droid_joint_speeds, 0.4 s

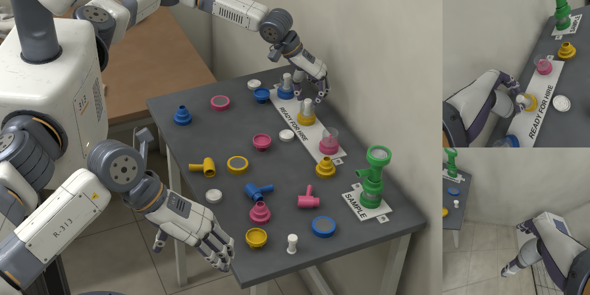R joints 117 88 -85 135 86 -86 47, 400 -330 319, 0 0 -100, 100 0 0, 96, tips 15 -12 123, 21 106 124, 4 106 125, -13 107 122, -28 104 102. L joints 69 75 -81 93 76 -43 15, 579 433 86, -1 -3 -100, -99 14 0, 28, tips 16 -24 124, 24 -67 126, 7 -68 125, -10 -43 56, -22 -41 51. Torso joints 736. Base. Camera 561 -1046 1186, -11 74 -66, 99 14 -1

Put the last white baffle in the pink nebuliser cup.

[0.00, -0.01, 0.00, -0.01, 0.00, 0.00, 0.00, 0.00, 0.000, 0.000, 0.000, 0.000, 0.000, 0.000, 0.000, 0.000, 0.000, 0.000, 0.000, 0.000, 0.000, 0.000, 0.000, 0.18, -0.13, -0.05, 0.35, -0.31, -0.25, 0.51, 0.55, 0.000, -0.009, 0.000, -0.004, 0.008, 0.000, -0.002, 0.004, 0.000, 0.000, 0.001, 0.009, 0.002, 0.002, 0.006, -0.002, 0.000, 0.000, 0.000]
